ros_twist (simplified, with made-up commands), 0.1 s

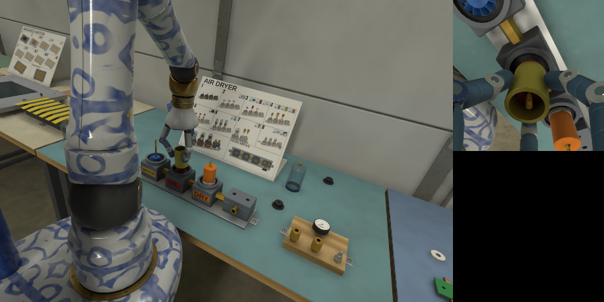R 377 87 123, -3 -3 -100, 50 -87 1, 35, tips 0 -25 146, 21 14 147, -23 14 147. Base. Camera -152 -301 510, 80 36 -48, 47 -87 13

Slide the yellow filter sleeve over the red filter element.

twist: {linear: {x: 0.001, y: -0.001, z: -0.014}, angular: {x: 0.00, y: 0.00, z: 0.00}}
gripper: {position: 0.019}
thumb: {thumb_x: 0.000, thumb_y: 0.000, thumb_z: 0.000}
index: {index_x: 0.000, index_y: 0.000, index_z: 0.000}
middle: {middle_x: 0.000, middle_y: 0.000, middle_z: 0.000}
cmd_vel: {linear: {x: 0.000, y: 0.000}, angular: {z: 0.00}}
